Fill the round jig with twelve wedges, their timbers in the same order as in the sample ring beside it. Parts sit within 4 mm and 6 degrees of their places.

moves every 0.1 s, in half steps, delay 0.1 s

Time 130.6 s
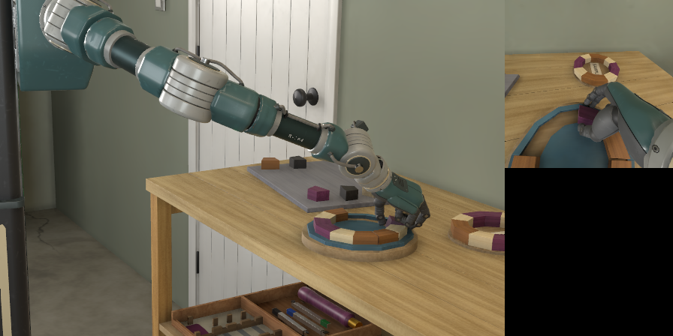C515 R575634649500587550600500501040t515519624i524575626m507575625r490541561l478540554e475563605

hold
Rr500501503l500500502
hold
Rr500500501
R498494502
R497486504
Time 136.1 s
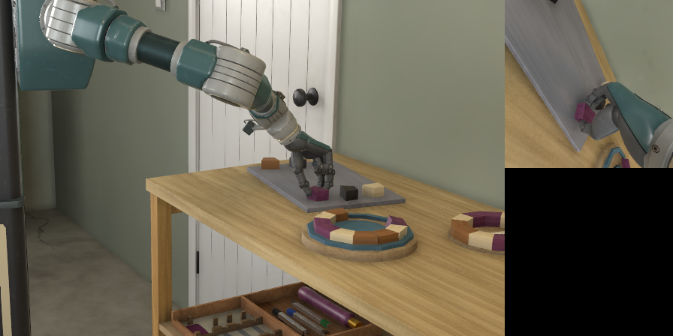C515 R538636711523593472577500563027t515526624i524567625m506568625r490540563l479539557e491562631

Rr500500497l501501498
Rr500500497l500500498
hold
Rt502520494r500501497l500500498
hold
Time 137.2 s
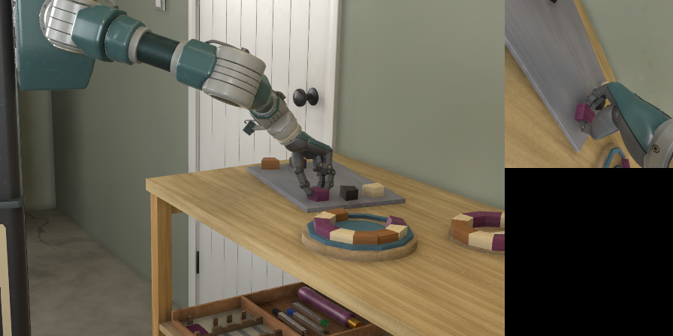C515 R539636710523593472577500563027t515525624i524567625m506567625r490541557l478541552e491562631

R498466502
R498458498
R513456478500504498500
R528462455503506496500
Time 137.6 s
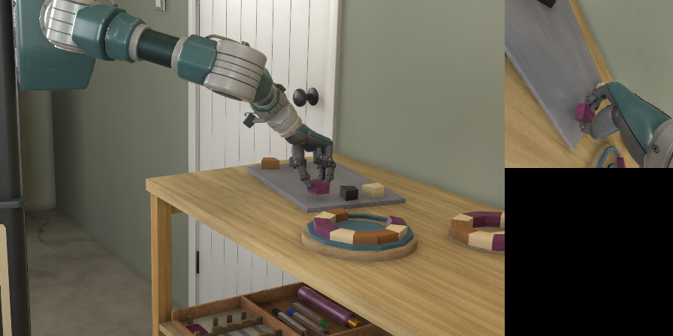C515 R539631710523593472577500563027t515525624i524567625m506567625r490542556l478542551e492559630

R545472430503508495500
R554482415503506495500e476482446
R562488406504508493500e474480446
R562492406504508493500
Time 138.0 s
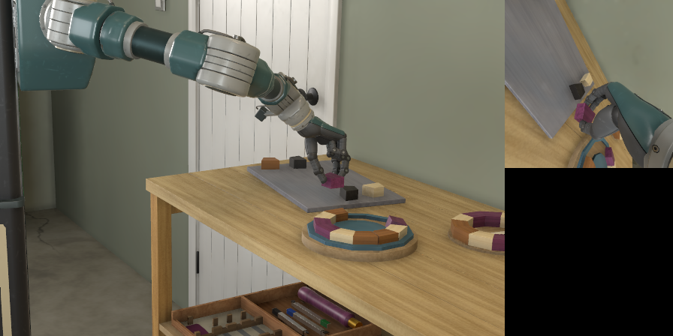C515 R547625698524593473580496560027t515525624i524567625m506567625r490542556l478542551e488555621

R560494406504508493500
R560496406504508493500
R557500410504508493500
R551504419504508493500e484496478
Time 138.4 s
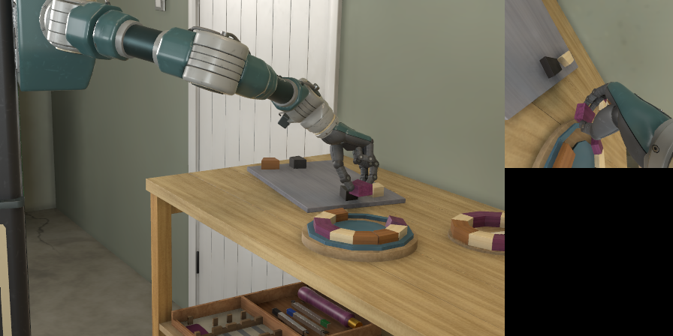C515 R560624679527593474583491555027t515525624i524567625m506567625r490542556l478542551e483554612

R542504433503506495500
R533504448501504494500
R524506464501504496500
R515506475
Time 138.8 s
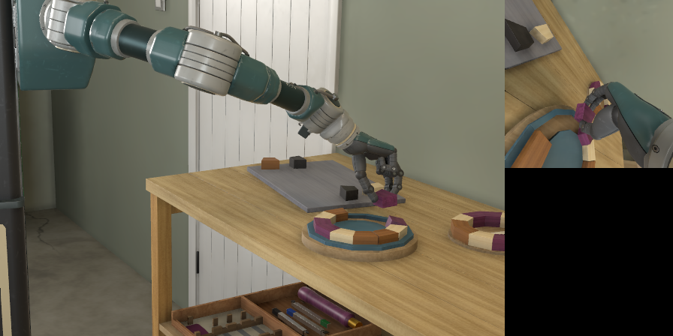C515 R570625664530592475585487551027t515525624i524567625m506567625r490542556l478542551e481553608

R507504485
R502504492
hold
R498500500500500498500
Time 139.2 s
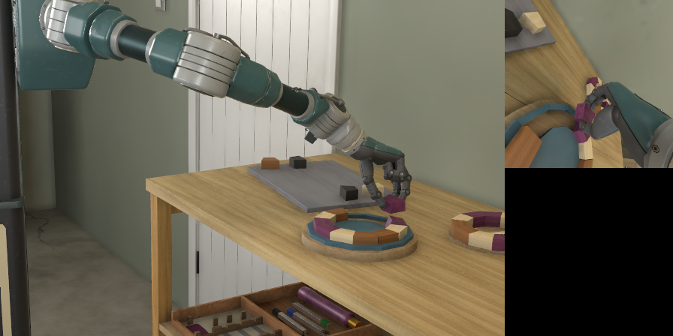C515 R573626660530592475585486550027t515525624i524567625m506567625r490542556l478542551e480554608

hold
hold
hold
R496510501500502498500
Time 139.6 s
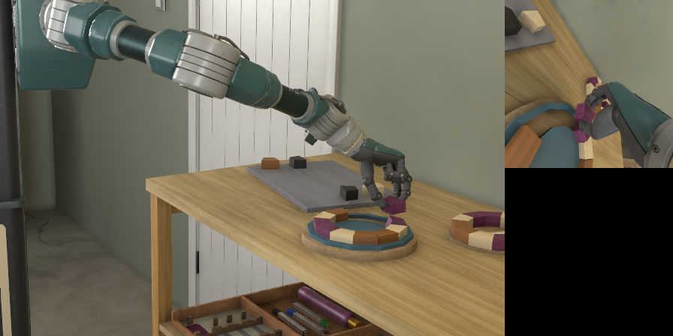C515 R573627660531592475585485550027t515525624i524567625m506567625r490542556l478542551e480554608

R496520501
R494526499500502498500
R493520496
R491516496
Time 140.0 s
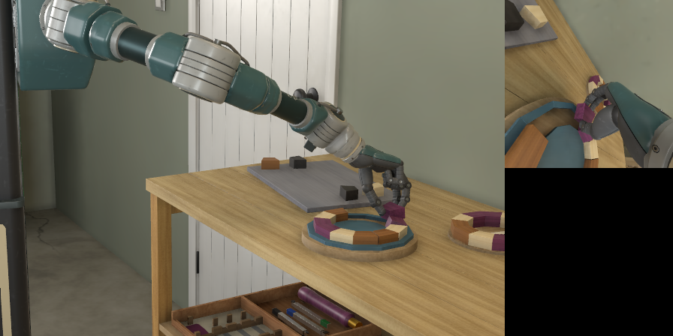C515 R573631660531592475586484549027t515525624i524567625m506567625r490542556l478542551e480556608

R491512494
R491506494
R489504494497500504500
R494502499494500511500
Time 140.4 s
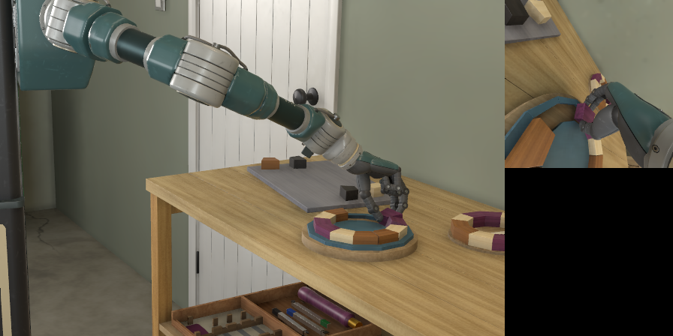C515 R572633659531592475586484549027t515525624i524567625m506567625r490542556l478542551e479558608

R499502504491500516500
R503502507491500516500
R503502507491500513500
R502502502
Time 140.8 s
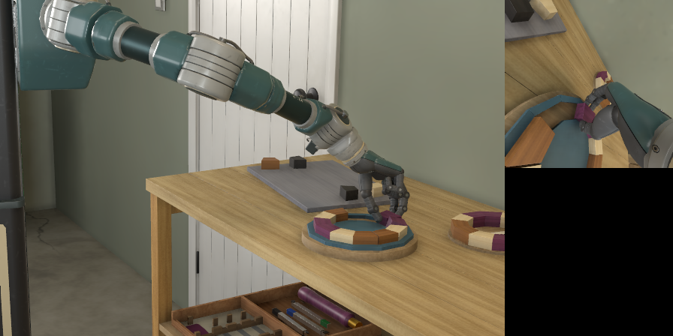C515 R572634659522593470587496550027t515526624i524567625m506568626r490542556l478542551e482556611

Rt502515497i498492498m500492497r500501500
R498502500t501505499i499497499m500497499
Rt500499500i500501500m500501500r500499500
Ri501502500m500502500r500499500
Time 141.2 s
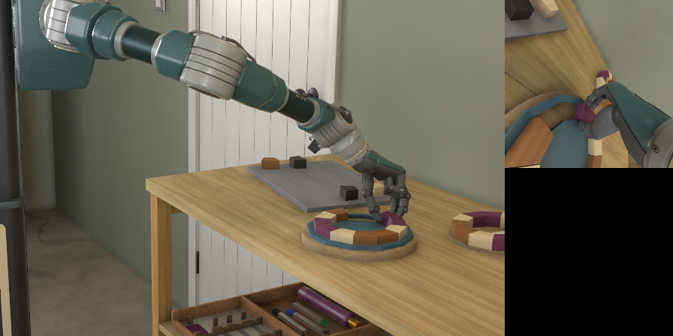C515 R572634659521593468587498550028t515524624i523567625m506567625r490543556l478542551e483555612

R498500502t500499499i501503500m500503500
Rt500499500i501504500m500503500
Rt500496500i500508500m500506500r500500501l500499501
Rt500495500i500509500r500498503
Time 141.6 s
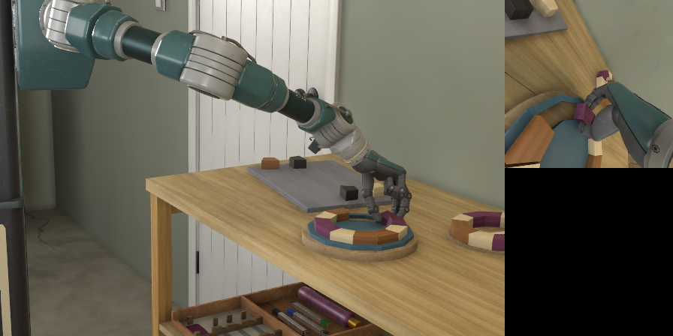C515 R572634659521593468587498550032t515522624i524569625m506571625r490542556l478542551e483555612

Rt500497500i500509501m500503500r500499506l501498505
Rt500499500r500499504l501499504
Ri500502501r500500503l501498504
Ri500498500r500500502l500499504
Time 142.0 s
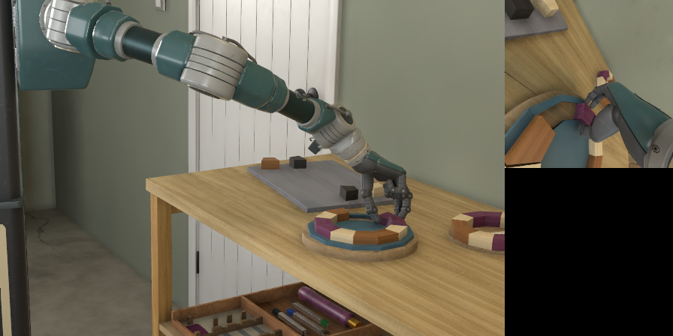C515 R572635659521593468587498550043t515519624i524578626m506575625r490540561l479540555e483555613

Ri500497500r500500502
Rr500500502
Ri500498500r500500502
Rr500500502l500501501
R498494502t500496500i500504500m500505500r500500502
R498486502
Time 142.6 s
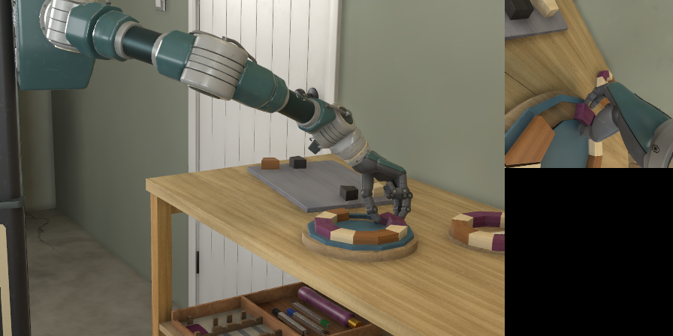C515 R572635659521593468587498550041t515519624i524575626m506575625r490540565l478539559e483555613

R498476502
R498468502e501482496
R496470497500506500500e502484498
R499478494502514498500
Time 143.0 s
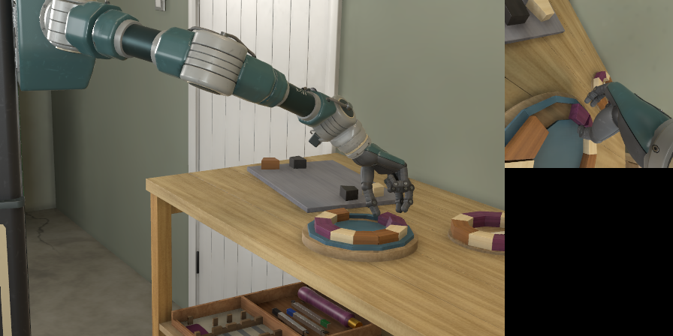C515 R572630659521593468587498549049t515515624i524579626m506580625r490540566l478539560e483553612

R502488488503522495500
R503492484504528493500
R504490480504532493500
R504492480503534495500
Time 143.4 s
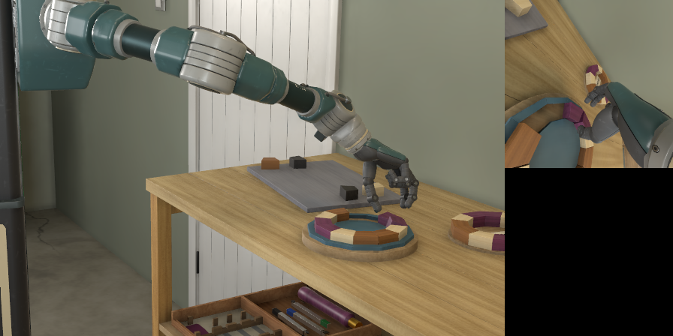C515 R573627656518593467594494535049t515515624i524579626m506580625r490540566l478539560e483553611

R504492480501532494500
R504494482501530494500
R503492484502528492500
R502494488501522494500
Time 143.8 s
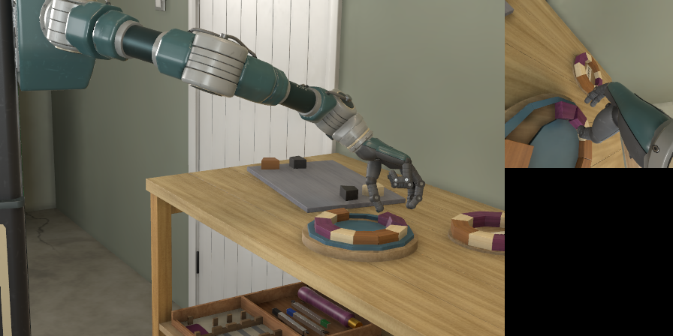C515 R574626652515593466599489513049t515515624i524579626m506580625r490540566l478539560e483554612

R500496490499516496500
R499498494498512498500
R498498498500508498500
R498498500
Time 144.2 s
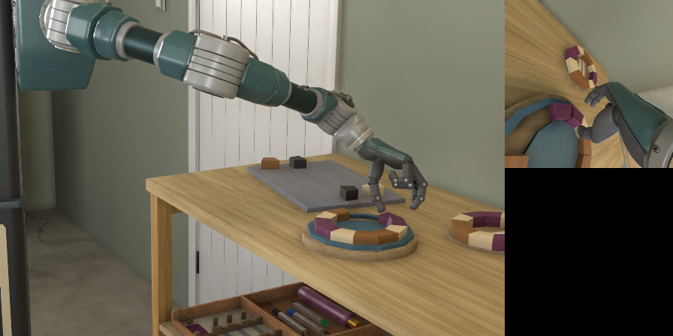C515 R575626650513593464599486502049t515515624i524579626m506580625r490540566l478539560e484555614

R498496498500502500500
hold
R498498502
hold
hold
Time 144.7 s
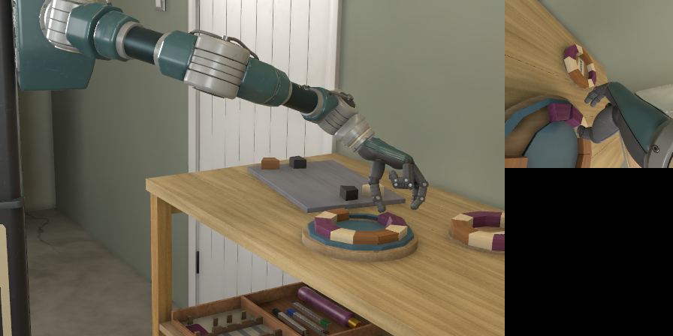C515 R575626649513593465599487501049t515515624i524579626m506580625r490540566l478539560e484555614

hold
R498512500e505502507
R498528500e506508511
R498534502
R497530504
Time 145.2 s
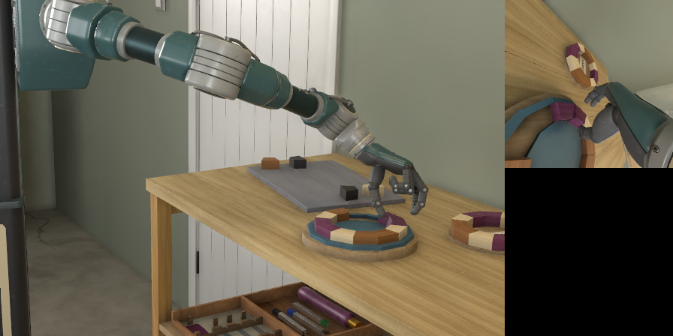C515 R575629649513593464599487501049t515515624i524579626m506580625r490540566l478539560e485556615

R500520502
R500510502498500498500
R502502500
R504500501
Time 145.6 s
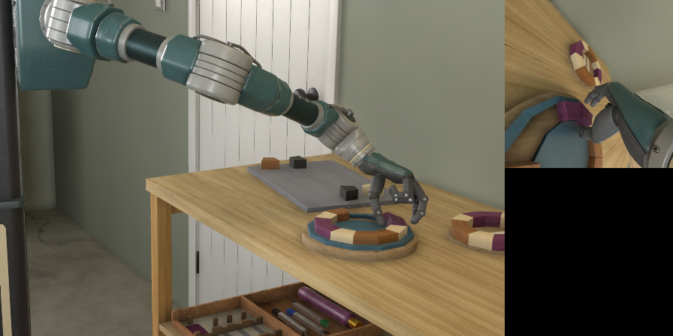C515 R576633649514592464599486501049t515515624i524579626m506580625r490540566l478539560e485558617

R506500499
R506498501
R504498503
R504498503
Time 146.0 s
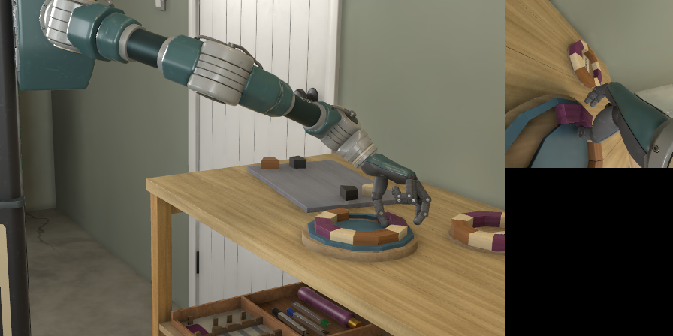C515 R577634649513592464599486501049t515515624i524579626m506580625r490540566l478539560e486559618

hold
hold
R494498501
R490498500
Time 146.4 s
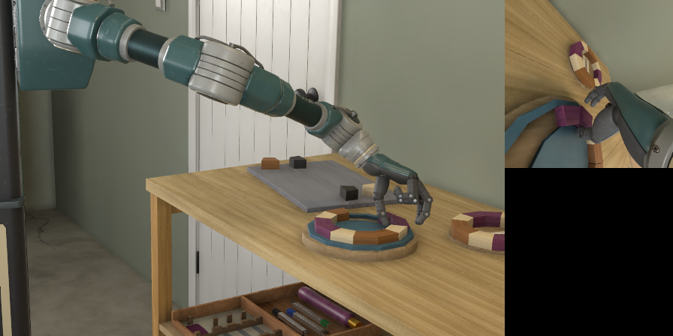C515 R578634649514592464599486501050t515514624i524579626m506580625r490540566l478539560e486559618

R485496501
R487496502
R489496502
hold
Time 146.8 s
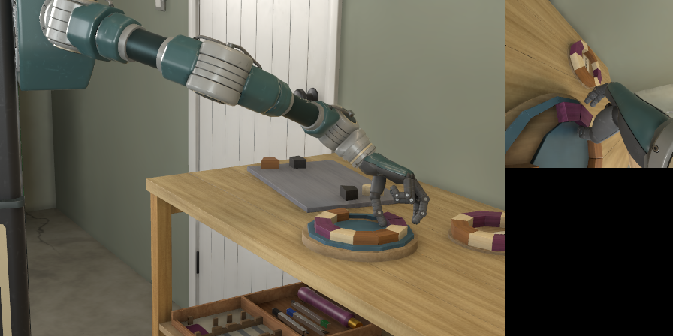C515 R576633649514592464599486501050t515515624i524579626m506580625r490540566l478539560e485558617

hold
hold
R498490502
R498482502
R498470502
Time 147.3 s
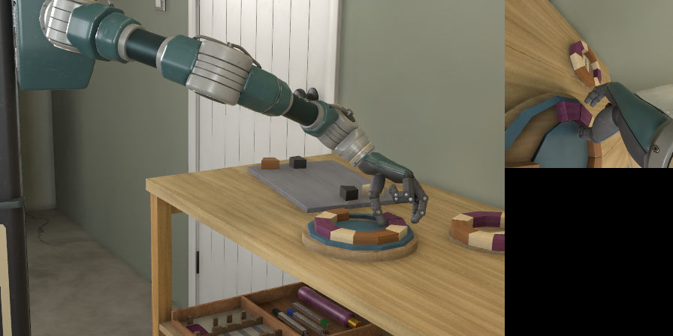C515 R576632649514592464599486501050t515515624i524579626m506580625r490540566l478539560e485558617

R495464503t500504500i500497500m500497500
R487460522505490497500i500498500m500498500
R477464542509480496500t501510499i499495499m500495499r500500499l501500499e488482477
R464470566514470493500t500501500i500498500m500499500r499500500l501500500e483484472
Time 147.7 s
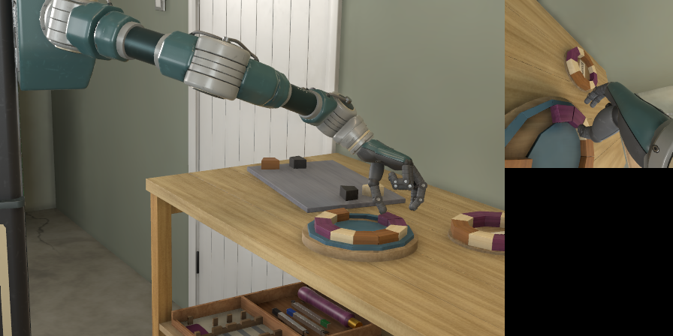C515 R575626652516593466599485505044t515518624i524577626m506578625r490540566l478539560e484556614

R459476581516466493500t501507499i500495499m500496499r500500499l501500499
R455486591517464495500t500497500i501500500m500499500r500500501l500500501
R455490591517462495500i500501500
R455492591517462497500t500496501
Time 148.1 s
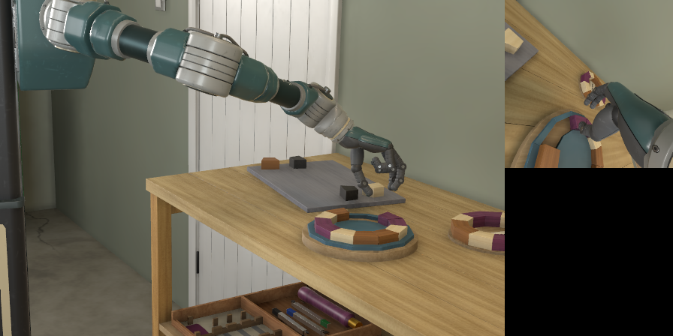C515 R567622668526595481594479525037t515522624i524573625m506574625r490540566l479539559e481554609

R457492591519462498500t500498501e498500498
R457494591518462502500
R457496591516462503500
R457496591516462503500
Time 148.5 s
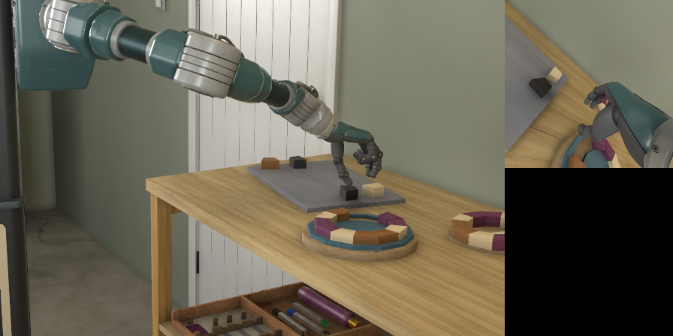C515 R559621687529596500585474547041t515519625i524575625m506575625r490540566l479539560e481554609

R456498593515462505500
R459498592514462509500e523488529
R461498592512462511500e531472539
R461498592510462512500
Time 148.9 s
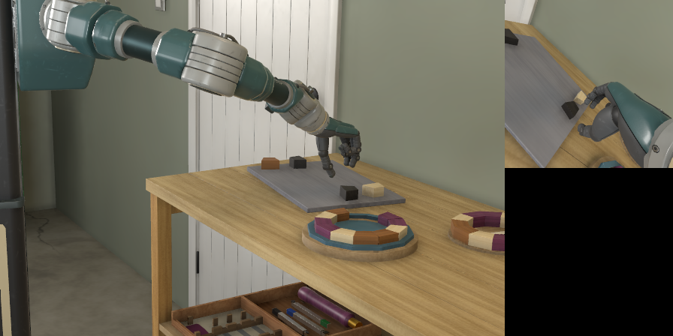C515 R550621706522596516571473565041t515519625i524575625m506575625r490540566l479539560e483554612

R459500590510462512500
R466498575506470511500
R472500558504476509500
R475502550502480509500e533400599
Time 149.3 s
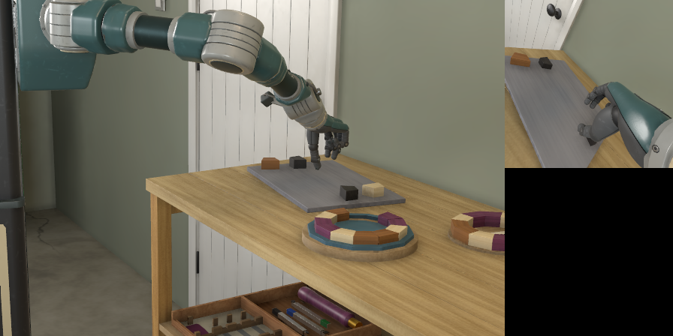C515 R543621722510597524556475579041t515519625i524575625m506575625r490540566l479539560e491546624

R478500547503482507500e531382629
R483496545501484506500e519406618
R476500546498482510500e511460586
R474504546498482512500e508490563
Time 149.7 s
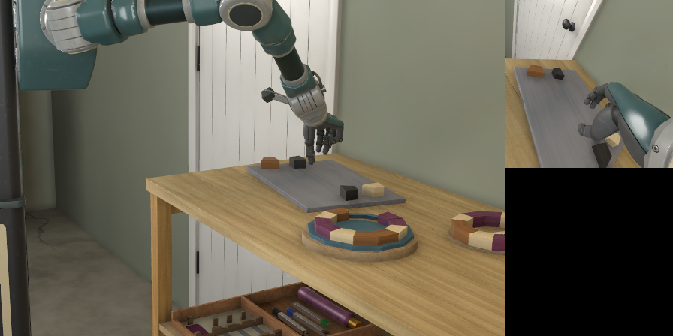C515 R539621732502596527546476585041t515519625i524575625m506575625r490540566l479539560e496527644

R475504550498480512500e508504561
R470504569499474514500e507508577
R462508588497466516500e505518595
R458508598492464517500e503528607
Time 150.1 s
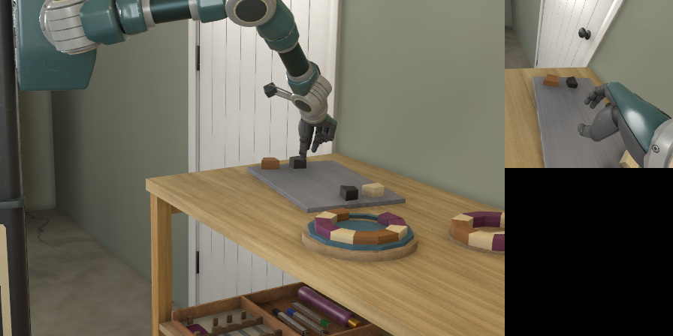C515 R533622743489596524533480592041t515519625i524575625m506575625r490540566l479539560e497526657

R458506598490464518500e496538607
R458508596490464518500e490554600
R458510594489466516500e485570601
R460512588489468516500e478582600
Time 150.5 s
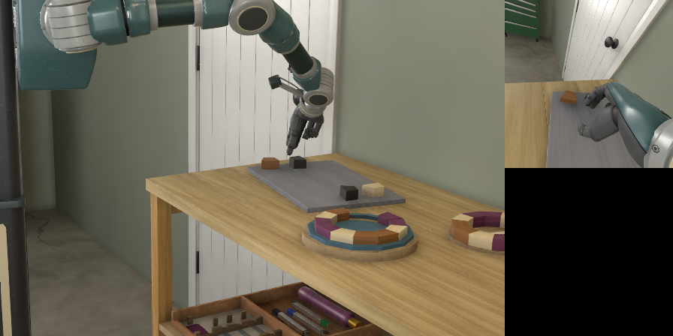C515 R525624762472595512510490599041t515519625i524575625m506575625r490540566l479539560e496532678

R464512578489472514500
R469514561490478510500e462590584
R476512546493484507500e457586569
R483510523495490503500e468568549
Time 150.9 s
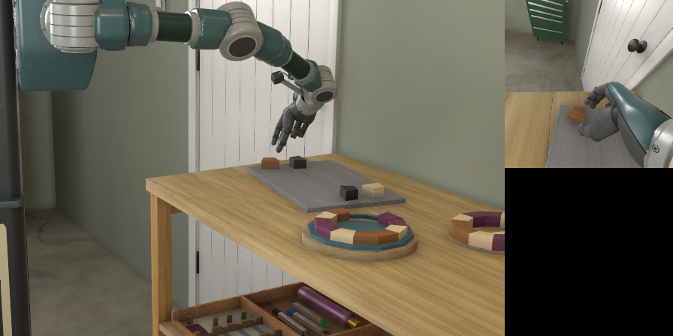C515 R518626776463593499492499600041t515519625i524575625m506575625r490540566l479539560e490548697

R488508510498494502500e475546534
hold
hold
hold
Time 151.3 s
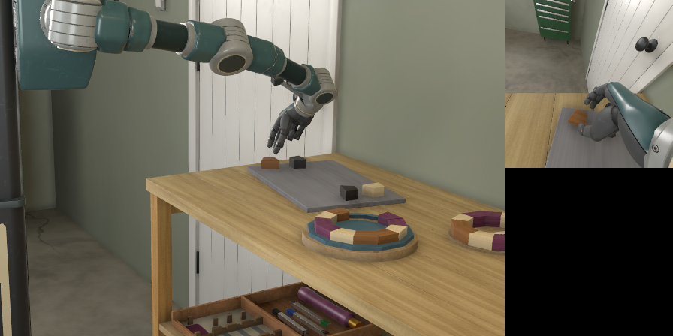C515 R516628779462592495489500599041t515519625i524575625m506575625r490540566l479539560e485557703

R496498499
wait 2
R493506496
R489516496t500501500
R485524495t500503500i500499500l500500499
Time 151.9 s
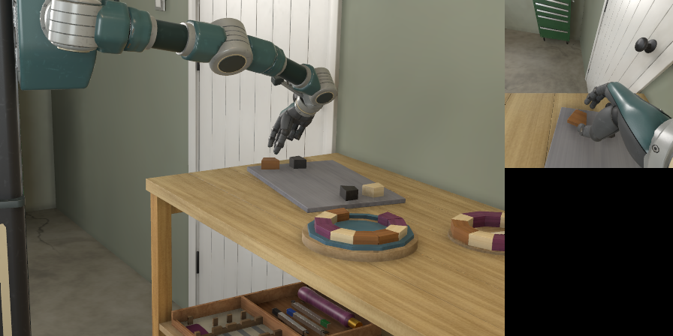C515 R516628779462592496489500599041t515519625i524575625m506575625r490540566l479539560e485557703

R482528496t500509499i500496500m500497500r500500498l500500498e499524494
R484528497t500503500i500499500m500499500r500500499l500500499e497528495
R489524496t500508498i500496499m500496499r500500498l500500499e494530501
R492514498t500496500i500501500m500500501r500500501l500500501e491522506
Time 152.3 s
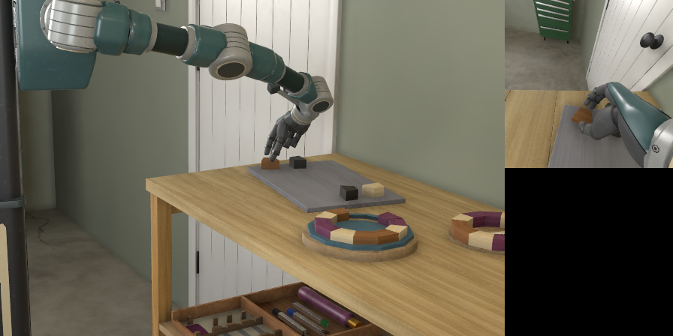C515 R514634778462592496489500599033t515524624i524573625m506573625r490540565l479539559e486560702

R492508498i500500501e493518505
Rt500494501i500501501m500501501e495512503
hold
Rt500499500
